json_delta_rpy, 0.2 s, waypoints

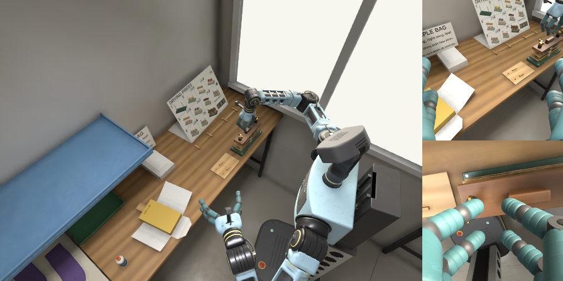R 477 -320 192, 9 -2 -100, -38 -92 -1, 16, tips 18 -16 131, 19 16 131, -19 16 131, -19 -16 131. L 394 238 403, 58 -75 -32, -79 -61 -1, 112, tips 19 66 131, 19 -66 131, -19 -66 131, -19 66 131. Base. Camera 260 596 1231, 26 -56 -78, -92 -40 -1

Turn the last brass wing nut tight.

{"right": {"position": {"x": -8.0, "y": -33.8, "z": 1.5}, "rotation": {"roll": -2.9, "pitch": -0.7, "yaw": 18.5}, "thumb": {"thumb_x": 0.0, "thumb_y": 0.2, "thumb_z": 0.0}, "index": {"index_x": 0.0, "index_y": -0.6, "index_z": -0.2}, "middle": {"middle_x": 0.0, "middle_y": 0.7, "middle_z": -0.3}, "ring": {"ring_x": 0.0, "ring_y": 0.2, "ring_z": 0.3}}, "left": {"position": {"x": 0.3, "y": -0.4, "z": 0.0}, "rotation": {"roll": 0.1, "pitch": 0.0, "yaw": 0.0}}, "base": {"forward": -0.1, "left": 0.0, "turn_left": 0.0}}
